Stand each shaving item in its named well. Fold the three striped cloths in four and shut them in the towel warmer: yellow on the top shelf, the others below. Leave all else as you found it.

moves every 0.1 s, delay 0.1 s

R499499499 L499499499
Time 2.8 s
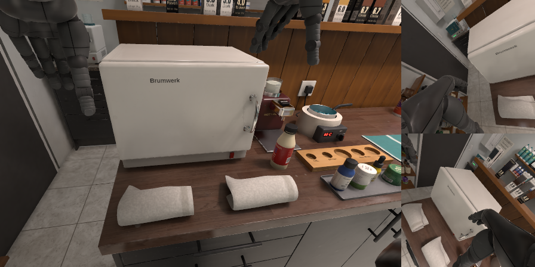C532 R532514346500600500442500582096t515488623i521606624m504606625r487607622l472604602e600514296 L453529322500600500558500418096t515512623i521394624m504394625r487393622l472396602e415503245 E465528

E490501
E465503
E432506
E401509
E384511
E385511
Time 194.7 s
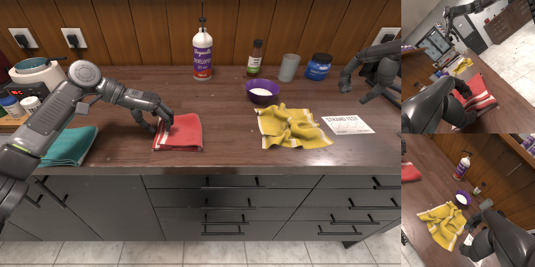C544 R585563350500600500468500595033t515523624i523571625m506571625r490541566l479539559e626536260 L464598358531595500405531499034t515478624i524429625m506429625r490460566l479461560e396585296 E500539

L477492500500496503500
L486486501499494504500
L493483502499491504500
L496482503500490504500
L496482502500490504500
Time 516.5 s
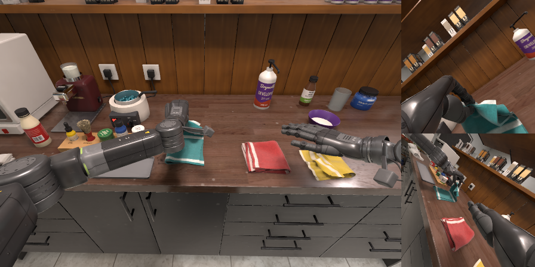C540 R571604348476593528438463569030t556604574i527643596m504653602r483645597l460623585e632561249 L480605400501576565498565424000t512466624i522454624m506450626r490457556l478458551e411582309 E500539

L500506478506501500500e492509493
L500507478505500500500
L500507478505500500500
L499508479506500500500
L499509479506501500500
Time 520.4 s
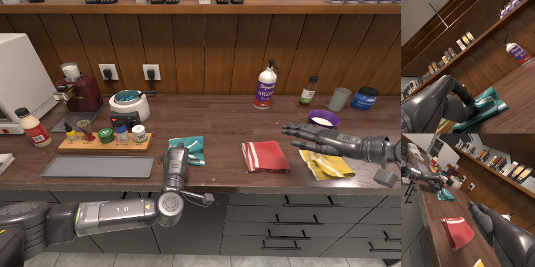C540 R571604348476593528438463569030t556604574i527643596m504653602r483645597l460623585e632561250 L481624373503554584498584446002t513465624i523450625m506446625r490458558l478460552e404602296 E500539

Lt502519501i500477499m500479500r500501507
Lt500511501i500489500m500491500
Lt500503500i500497500r500500502l500500502
Ll500500501
Lm500501500
hold
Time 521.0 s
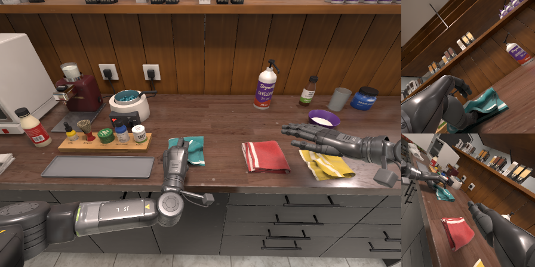C540 R571604348476593528438463569030t556604574i527643596m504653602r483645597l460623585e632561250 L481624372503554584498584446040t515481624i524426625m507425625r490460566l479461560e404602296 E500539

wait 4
L499499498
L499498495
L499497492500501500500
L499496489499501500500e496497499
L499495487498501500500e495496499
L498492487497500500500e494496499
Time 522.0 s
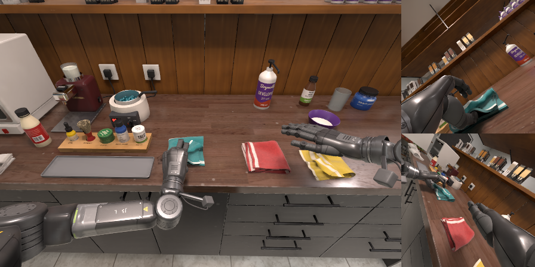C540 R571604348476593528438463569030t556604574i527643596m504653602r483645597l460623585e632561250 L481624370504555584497584446040t515481624i524426625m507425625r490460566l479461560e403602296 E500539

L498492488495500500500e494496499
L498491490494501500500e494494500
L498491491494501500500e494493501
L497491492494501500500
L498491493494501500500
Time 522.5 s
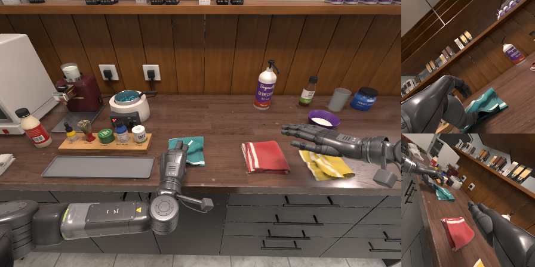C539 R571605348476593528438463569030t556604574i527643596m504653602r483645597l460623585e632561250 L481620364505561579496579439040t515481624i524426625m507425625r490460566l479461560e400599296 E500539

L498492494495501500500
L498492494495501500500
L497492494494501501500
L497491496494501501500
L497492497494501501500
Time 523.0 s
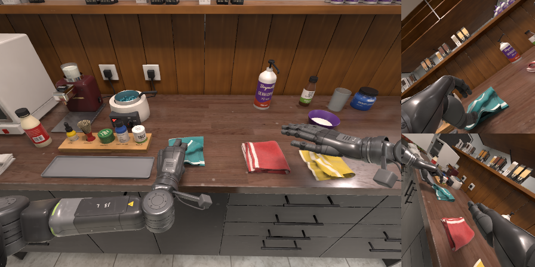C539 R571605348476593528438463569030t556604574i527643596m504653602r483645597l460623585e632561250 L480617361506569572495573431040t515481624i524426625m507425625r490460566l479461560e397596296 E500539

L497492498494501500500
L497492498494501500500
L497492499494501501500
L497492499494501501500
L497491500495501500500
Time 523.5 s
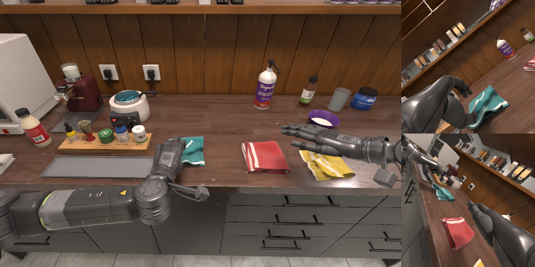C539 R571605348476593528438463569030t556604574i527643596m504653602r483645597l460623585e632561250 L479613359506576564493565424040t515481624i524426625m507425625r490460566l479461560e395592297 E500539

L497492500495501500500
L497492499494501501500
L497491499494501501500
L497492499494501500500
L496492499494501500500e497488503
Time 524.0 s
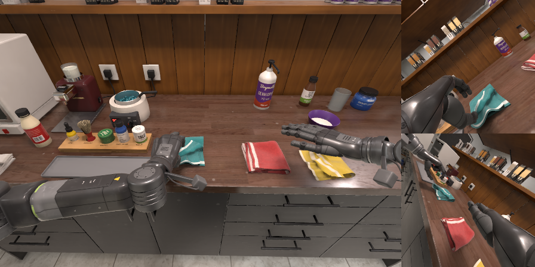C539 R572605348476593528438463569030t556604574i527643596m504653602r483645597l460623585e632561250 L478610359506582556490557418040t515481624i524426625m507425625r490460566l479461560e394587298 E500539

L497492499495501501500e498488504
L497493499496501501500
L498495499496500500500
L498496500497500500500
L498497500
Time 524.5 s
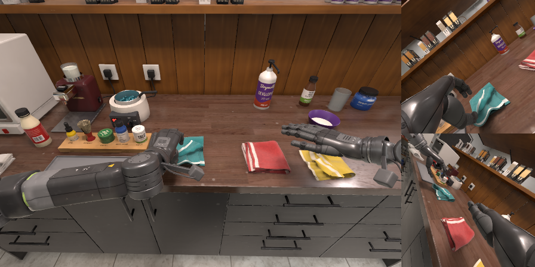C540 R572605348476593528438463569030t556604574i527643596m504653602r483645597l460623585e632561250 L477607359506587549489549414040t515481624i524426625m507425625r490460566l479461560e393583299 E500539

hold
hold
hold
L500500501499499499500t500497500i500503500m500503500
L500500502498498499500t500495500i500505500m500505500
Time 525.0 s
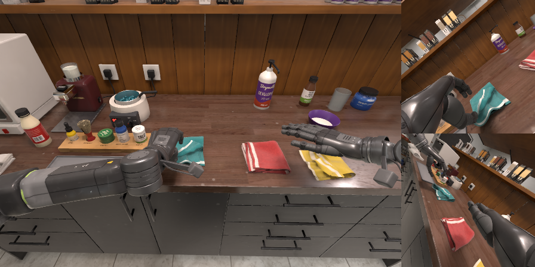C540 R572604348476593528438463569030t556604574i527643596m504653602r483645597l460623585e632561250 L477606359506588548489548413040t515481624i524426625m507426625r490460566l479461560e393582299 E500539

L500500504496496499500t500499500i500501500m500501500
L500500505496495499500t500491498i500504499m500504499r500500499l500500499
L501501507495494498500t500498500i500502500m500502500r500500501l501500500
L501501508495494498500t500491498i500505499m500505499r500500499l500500499
L501500508494494498500t501482495i499510498m499509497r500500497l500500498
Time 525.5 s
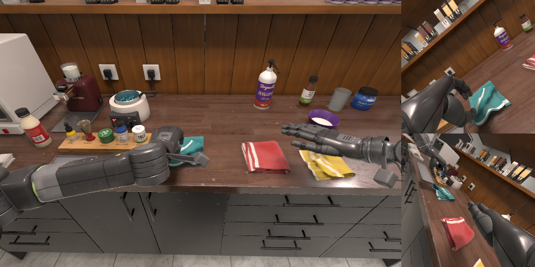C540 R572605348476593528438463569030t556604574i527643596m504653602r483645597l460623585e632561250 L478607361505591542497542409027t515474624i524431625m507431625r490460566l479461559e396582302 E500539

L501500507494493498500t500503501i500499501m500499501r500500501l500500501
L501500507494493498500i500496501r500500501l500500501
L501501507495493498500t499512503
L501501508495494498500m500498500
L501501508494494498500
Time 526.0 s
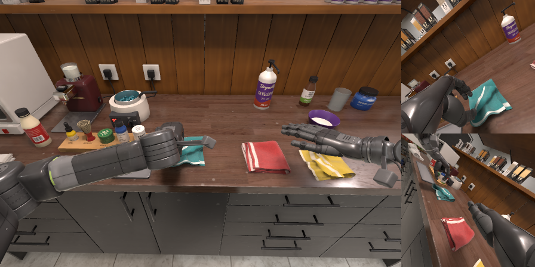C540 R571605348476593528438463570030t556604574i527643596m504653602r483645597l460623585e632561250 L479608365504594533509532406029t515475625i523431625m506431626r490460566l478461559e402582305 E500539

L501501507494493498500
L501500507494493498500e512496507
L501501507495494498500e512494507
L501501508495494498500e512496506
L501501508494493498500
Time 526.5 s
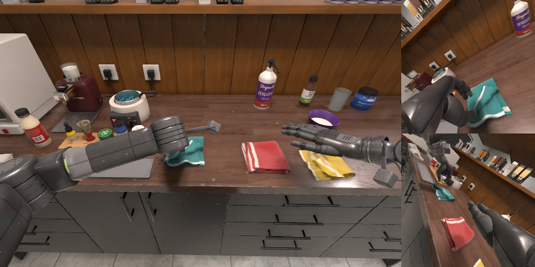C540 R571605348476593528438463569030t556604574i527643596m504653602r483645597l460623585e632561250 L480609369504597523521522405029t515475625i523431625m506431625r490460566l478461559e408581309 E500539

L501500507494493498500
L500500507494493498500
L501500507495494498500
L501501507495494498500
L501501507495494498500
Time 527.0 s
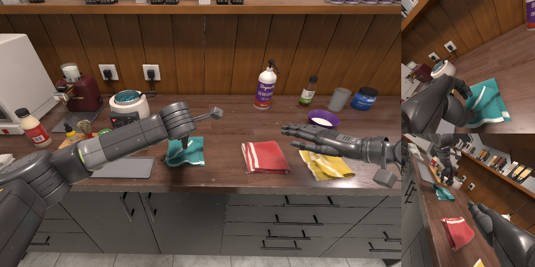C540 R571605348476593528438463570030t556604574i527643596m504653602r483645597l460623585e632561250 L481610373505599513533511406029t515475625i523431625m506431625r490460566l478461559e414581311 E500539

L500501507494493498500
L501501507494493498500
L501501507494493498500
L501500508495494498500
L500500508495494498500
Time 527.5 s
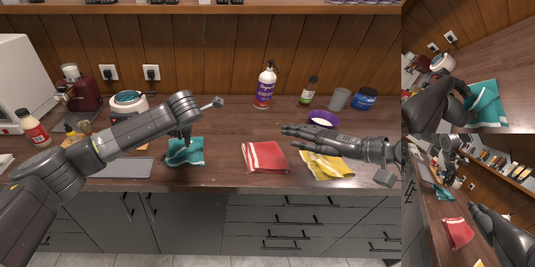C540 R571605348476593528438463570030t556604574i527643596m504653602r483645597l460623585e632561250 L482611377508600503544500410029t515475625i523431625m506431625r490460566l478461559e421580313 E500539

L500501507495493498500
L501501507494493498500
L501501507494494498500
L501501507494494498500
L500501507495493499500
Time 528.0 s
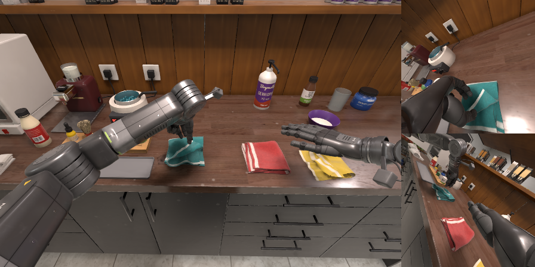C540 R571605348476593528438463570030t556604574i527643596m504653602r483645597l460623585e632561250 L483613381511599494553489416029t515475625i523431625m506431625r490460566l478461559e428578315 E500539

L501500507495493498500
L501500507495493498500
L500501507494494498500
L500502507494494498500
L500503508495494498500
